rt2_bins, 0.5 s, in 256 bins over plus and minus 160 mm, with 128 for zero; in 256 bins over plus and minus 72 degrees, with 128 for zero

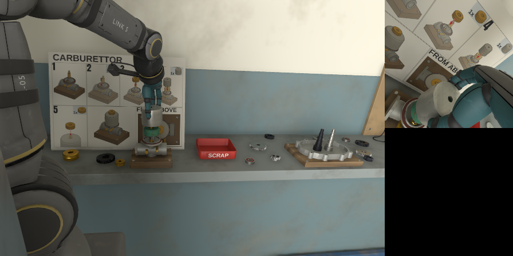R 447 -149 158, 0 0 -100, 97 -26 0, 51, tips 13 7 104, 20 71 105, 5 71 105. Base. Camera -227 -163 376, 92 -14 -36, -13 -99 6

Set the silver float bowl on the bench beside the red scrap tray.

0 121 66 100 128 128 140 138 128 128 128 128 128 128 128 128 128 128 128 128
